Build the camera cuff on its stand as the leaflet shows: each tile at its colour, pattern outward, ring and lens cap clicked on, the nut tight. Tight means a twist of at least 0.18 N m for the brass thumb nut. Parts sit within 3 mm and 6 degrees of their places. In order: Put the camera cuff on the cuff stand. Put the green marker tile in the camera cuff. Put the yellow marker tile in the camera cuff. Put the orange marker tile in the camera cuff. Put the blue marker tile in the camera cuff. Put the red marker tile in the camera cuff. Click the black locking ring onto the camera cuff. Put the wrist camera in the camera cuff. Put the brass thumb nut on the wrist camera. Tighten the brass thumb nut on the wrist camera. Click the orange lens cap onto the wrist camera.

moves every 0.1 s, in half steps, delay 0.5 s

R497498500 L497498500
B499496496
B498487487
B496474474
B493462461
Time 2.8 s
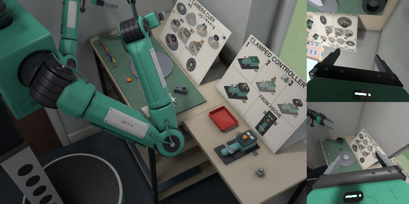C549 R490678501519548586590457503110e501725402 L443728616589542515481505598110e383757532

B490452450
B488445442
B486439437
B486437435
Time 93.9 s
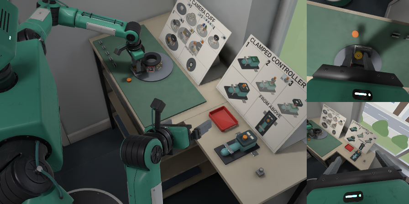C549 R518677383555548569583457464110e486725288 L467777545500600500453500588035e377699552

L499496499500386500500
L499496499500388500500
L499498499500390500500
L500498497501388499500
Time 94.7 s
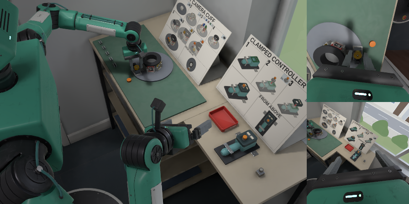C549 R518677383554548569583457464110e486725288 L467777545500600500407500463035e376703551

L499498499501388499500
L499498499503386500500
L497500497500388500500
L499498499500388500500
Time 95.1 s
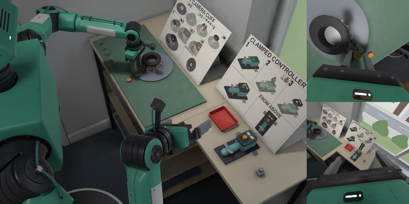C549 R518677383554548569583457464110e486725288 L467777545500600500465500406035e375706550

L499498499500390500500
L500498497500388500500
L499498499500388500500e501542479
L499498499501388499500
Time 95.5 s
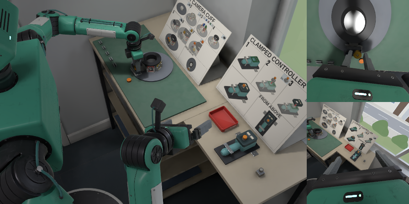C549 R518678383554548569583457464110e486725288 L467777545500600501546501411035e375710548

L497498497501388499500
L499496499501388499500
L499498499500388500500
L499498499500388500500
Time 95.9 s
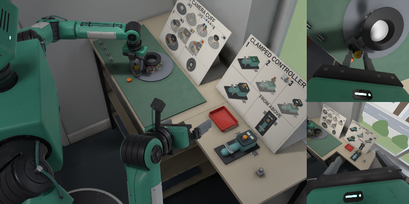C549 R518677383554548569583457464110e486725288 L467777545499600500597501474035e374716545

L499498499500394500500
L499498499503434500500
hold
hold
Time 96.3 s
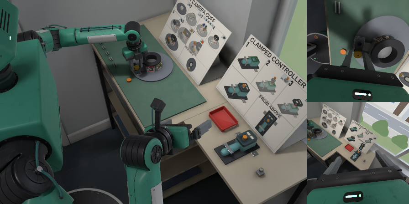C549 R518677383554548569583457464110e486725288 L467777545500600500585500553035e374725540

L499498499500500500500
L499498499500500500475
hold
hold
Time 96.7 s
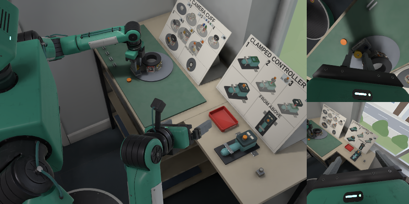C549 R518678383554548569583457464110e486725288 L467777545500600500538500592035e375734533

hold
hold
hold
L499498499500546500500
L499498499500592500500
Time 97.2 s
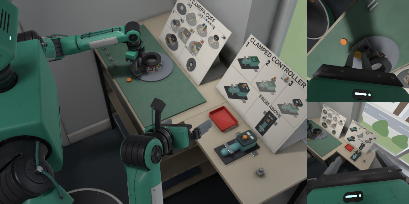C549 R518678383554548569583457464110e486725288 L467777545500600501538500592024e375734533

L499498499500610500500
L499498499499612501500
L499498499499612501500
L499498499499614501500
L499498499500612500500
L499498499500612500500
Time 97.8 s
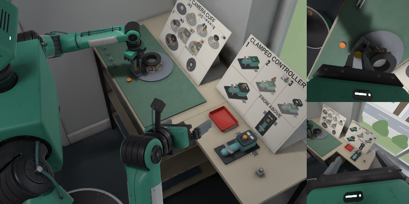C549 R518677383554548569583457464110e486725288 L467777545500600501566500575024e375730536

L499498499500614500500
L499498499500614500500
L500498497500612500500
L500498497500612500500
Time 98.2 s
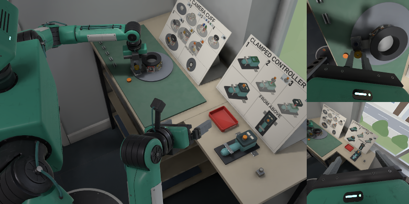C549 R518677383555548569583457464110e486725288 L467777545500600500600500501024e374721542

L499498499500614500500
L497498497500612500500
L497498497500612500500
L497498497500614500500
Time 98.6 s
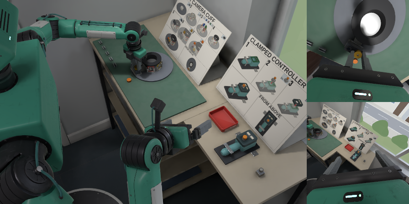C549 R518677383555548569583457464110e486725288 L467777545500600500569500427024e374714546

L497498497501612501500
L497498497501612501500
L497498497499612501500
L497498497499612501500
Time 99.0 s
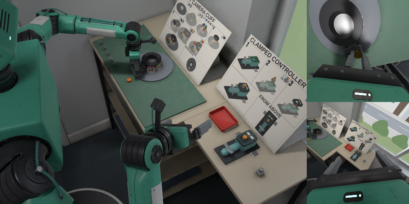C549 R518678383555548569583457464110e486725288 L467777545500600500493500400023e375709549

L497498497500614500500
L497498497500612500500
L497498497500610500500
L497498497500612500500
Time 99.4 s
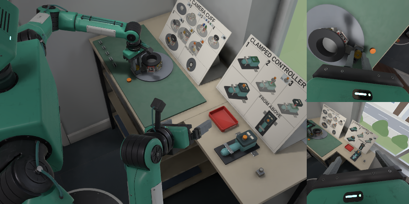C549 R518677383555548569583457464110e486725288 L467777545500600501421500438023e376705550

L497498497500614500500
L497498497500604500500
L497498497500566500500
L497498497500526500512
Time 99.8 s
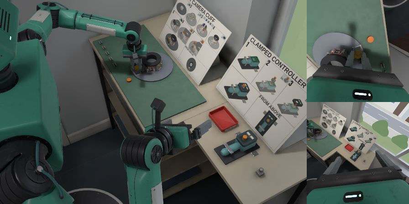C549 R518678383555548569583457464110e486725288 L467777545500600500401500517023e376702551

hold
hold
L497498500
L497498500500490500500
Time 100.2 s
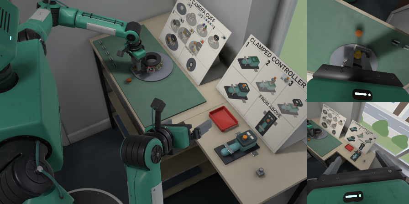C549 R518678383555548569583457464110e486725288 L467777545500600500444500583023e377700552

L497498500501452501500
L497500500501412501500
L499500499500392500500
L497500497500388500500
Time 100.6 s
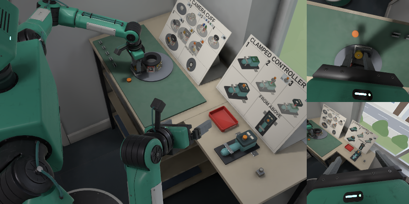C549 R518677383555548569583457464110e486725288 L467777544500600500454500589035e377700552

L499498499500388500500
L499496499501386499500
L499496499501388499500
L500498497500388500500
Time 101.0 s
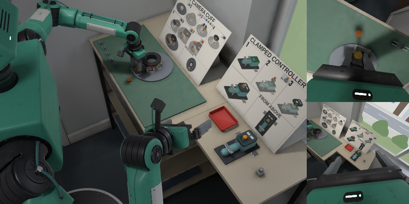C549 R518677383554548569583457464110e486725288 L467777545500600501428499569035e377700552

L500498497500388500500
L499498499500386500500
L499498499500388500500
L499498499500388500500
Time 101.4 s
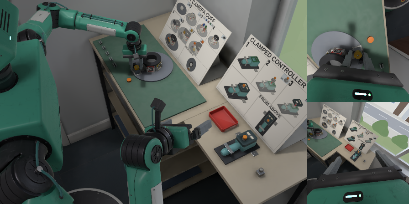C549 R518678383554548569583457464110e486725288 L467777545500600500400500493035e376703551

L497498497501388501500
L499496499503386500500
L499498499501388499500
L497500497500388500500
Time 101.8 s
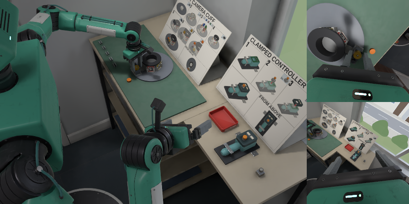C549 R518677383554548569583457464110e486725288 L467777545500600500438500421035e375706550

L497498497500388500500
L499498499500388500500
L499498499501390499500
L499498499501388499500
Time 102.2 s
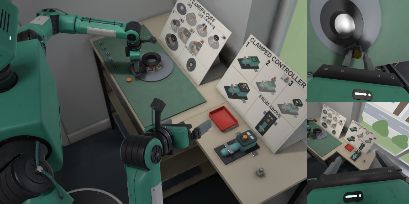C549 R518677383554548569583457464110e486725288 L467777545500600501517501401035e375709548

L500498497501386499500
L499498499500388500500
L499498499500390500500
L499498499501388499500
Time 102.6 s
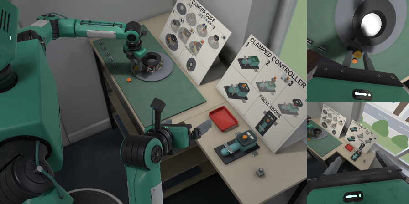C549 R518677383554548569583457464110e486725288 L467777545500600500584500446035e374715546

L499498499501388499500
L499498499500396500500
L499498499500434500500
hold
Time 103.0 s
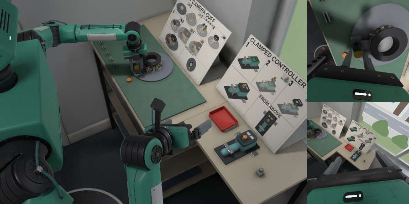C549 R518677383554548569583457464110e486725288 L467777545500600500597500526035e374722542

hold
L499496499500500500500
L499496499500500500475
hold
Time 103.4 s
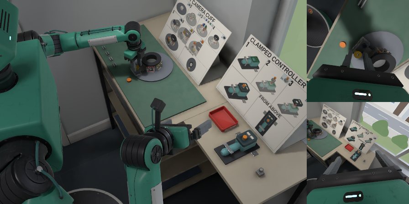C549 R518677383554548569583457464110e486725288 L467777545500600500549500587035e375732535

hold
hold
hold
hold
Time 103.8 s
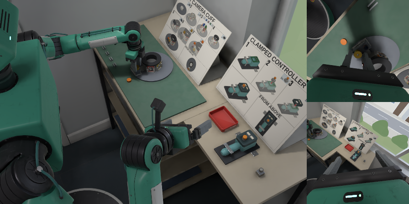C549 R518677383554548569583457464110e486725288 L467777545500600500538500592035e375733534

L499498499500546500500
L499498499500592500500
L499500499500610500500
L499500499500612500500
L499500499500612500500
L499500499500612500500
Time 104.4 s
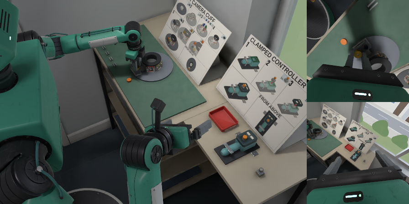C549 R518677383554548569583457464110e486725288 L467777545500600500538500592024e375733534

L499500499500612500500
L499500499500612500500
L500500497500614500500
L500500497500614500500
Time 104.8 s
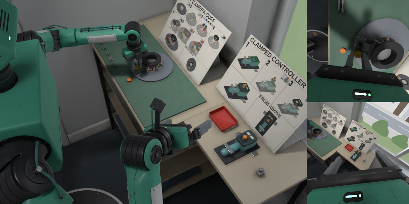C549 R518677383555548569583457464110e486725288 L467777545500600500591500542024e374724540

L500500497500612500500
L500500497500612500500
L500500497500612500500
L500500497500614500500
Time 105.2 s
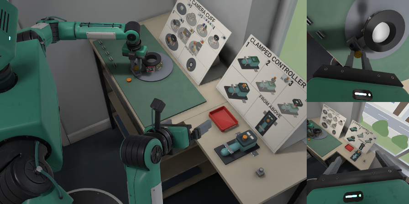C549 R518677383554548569583457464110e486725288 L467777545500600500592500462024e374716545

L500500497500614500500
L498500496500612500500
L498500496500612500500
L498500496499614501500
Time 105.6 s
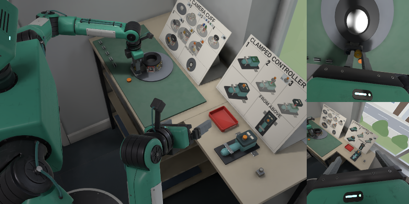C549 R518677383555548569583457464110e486725289 L467777545500600500534500406024e375710548

L498500496499612501500
L498500496500612500500
L497500497500612500500
L497500497500610500500
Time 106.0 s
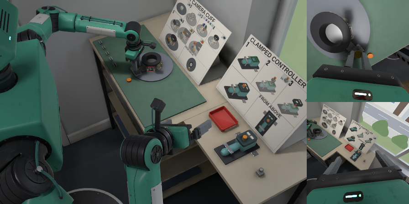C549 R518677383555548569583457464110e486725288 L467777545500600500453500412023e375706550

L497500497500610500500
L497500497499614501500
L497500497499614501500
L497500497500606500500
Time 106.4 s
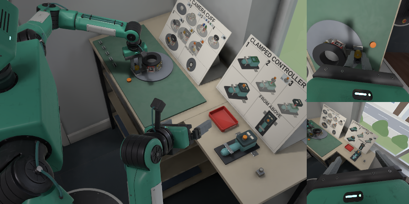C549 R518677383555548569583457464110e486725288 L467777545500600500403500476023e376703551

L497500497500566500500
L497500497500524500512
hold
hold
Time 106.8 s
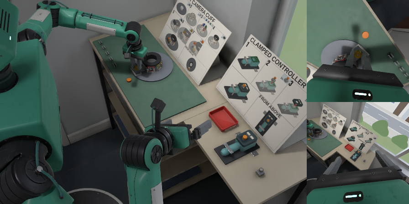C549 R518677383555548569583457464110e486725288 L467777545500600500416500555023e377701552

hold
L497500500500492500500
L497500500500454500500
L497500500500414500500
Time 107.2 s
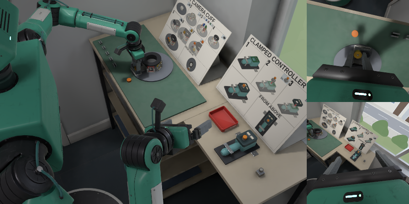C549 R518677383555548569583457464110e486725288 L467777545500600500454500589035e377700552

L497500497500396500500
L497500497500392500500
L499500499500390500500
L500496500500392500500
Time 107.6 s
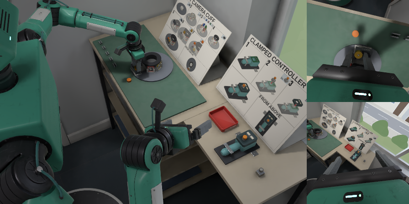C549 R518678383554548569583457464110e486725288 L467777545500600500449500586035e377700552

L499496499501390499500
L499496499503392500500
L498498496500394500500
L500498497500392500500
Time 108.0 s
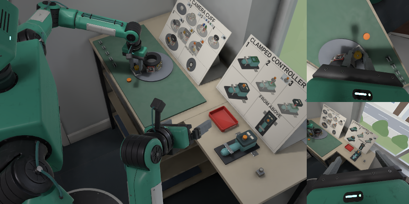C549 R518677383554548569583457464110e486725288 L467777545500600500404500527035e376701552

L499498499500392500500
L500498500500392500500
L499498499500392500500
L497498497500392500500
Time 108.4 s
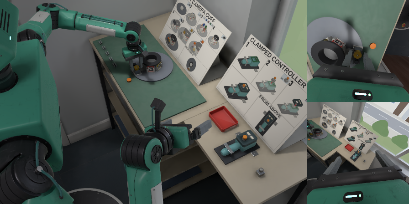C549 R518677383554548569583457464110e486725288 L467777545500600500414500450035e376703551

L499496499501392499500
L496500499501392501500
L497498497500392500500
L500498497500392500500
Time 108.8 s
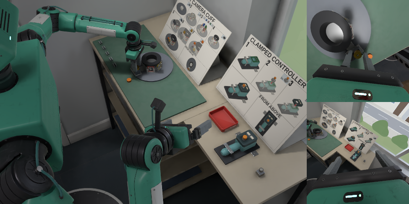C549 R518677383554548569583457464110e486725288 L467777545500600500476500403035e375707550

L499498499500392500500
L499498499500392500500
L499498499500392500500
L499498499501400499500
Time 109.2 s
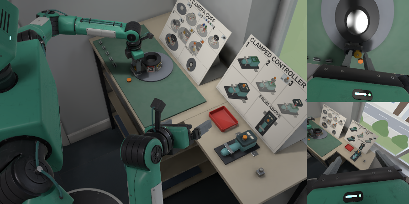C549 R518677383554548569583457464110e486725288 L467777545500600500553500415035e375710548

L499498499501436499500
hold
L499496499500496500500
hold
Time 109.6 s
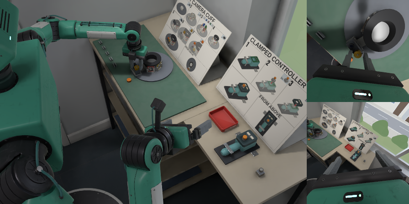C549 R518677383554548569583457464110e486725288 L467777545499600500598500479035e374716545

L499498499500500500475
hold
hold
hold
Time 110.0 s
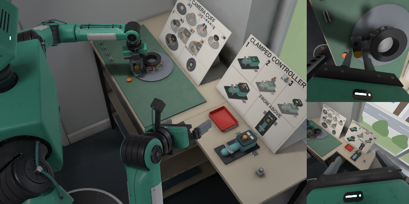C549 R518677383554548569583457464110e486725288 L467777545500600500598500517035e374720543

hold
hold
L499498499500546500500
L499498499500590500500
L499498499500606500500
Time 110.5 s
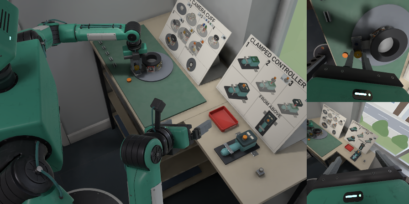C549 R518677383554548569583457464110e486725288 L467777545500600500598500518025e374720543

L497498497500606500500
L497498497500608500500
L497498497500608500500
L500498497500608500500
L500498497500610500500
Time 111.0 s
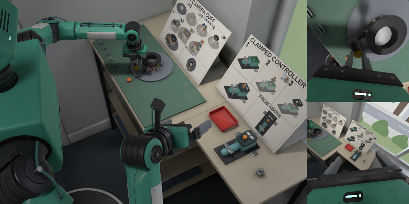C549 R518677383555548569583457464110e486725288 L467777545500600500597500476025e374717544

L497498497500608500500
L497498497500608500500
L497498497500606500500
L497498497500608500500
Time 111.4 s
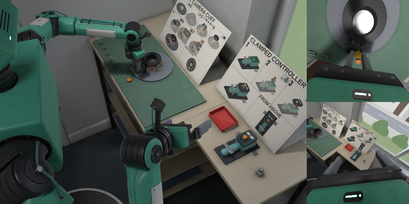C549 R518678383554548569583457464110e486725288 L467777545500600500550500414025e374711547

L497498497500608500500
L497498497500608500500
L497498497501608501500
L497498497501610501500
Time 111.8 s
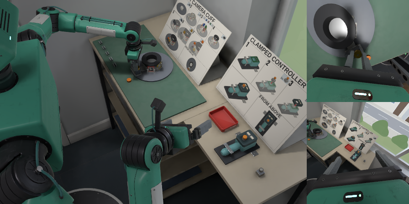C549 R518678383554548569583457464110e486725288 L467777545500600500473500404025e375707549

L497498497499610501500
L497498497499606501500
L497498497500608500500
L497498497500608500500
